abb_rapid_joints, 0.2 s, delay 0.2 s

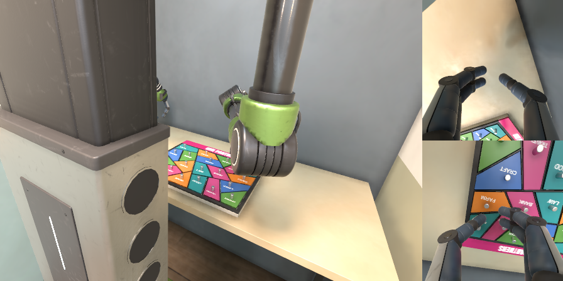R joints -31 -8 107 -39 -103 -87, 385 -114 898, -1 2 -100, -35 94 2, 21, tips 0 -20 145, 12 19 146, -12 19 146. L joints 32 31 54 38 -72 106, 620 480 896, 0 0 -100, 82 -57 0, 21, tips 0 20 145, 12 -19 146, -12 -19 147. Torso joints 744. Base. Camera -284 -296 1267, 83 40 -40, 46 -88 8
T_ROB_R: MoveAbsJ [-30.8,-8.4,106.9,-39.2,-103.2,-87.2], vmax, fine, tool0;
T_ROB_R: g_MoveTo 21.5;
T_ROB_R: Set_thumb [0.0,-20.0,145.0];
T_ROB_R: Set_index [11.5,18.5,146.3];
T_ROB_R: Set_middle [-11.5,18.7,146.4];
T_ROB_L: MoveAbsJ [31.8,31.2,54.4,38.3,-71.6,105.8], vmax, fine, tool0;
T_ROB_L: g_MoveTo 21.3;
T_ROB_L: Set_thumb [0.0,19.6,145.2];
T_ROB_L: Set_index [11.5,-18.8,146.3];
T_ROB_L: Set_middle [-11.5,-18.8,146.5];
Set_torso [744.1];
Set_base [0.0,0.0,0.0];

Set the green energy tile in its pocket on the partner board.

T_ROB_R: MoveAbsJ [-5.6,-8.8,107.2,-40.4,-101.7,-88.8], vmax, fine, tool0;
T_ROB_R: g_MoveTo 21.9;
T_ROB_R: Set_thumb [0.0,-20.7,145.0];
T_ROB_R: Set_index [11.5,18.4,146.4];
T_ROB_R: Set_middle [-11.5,18.6,146.2];
T_ROB_L: g_MoveTo 21.5;
T_ROB_L: Set_thumb [0.0,20.2,145.2];
T_ROB_L: Set_index [11.5,-18.9,146.4];
T_ROB_L: Set_middle [-11.5,-18.9,146.7];
Set_base [0.1,0.0,0.0];
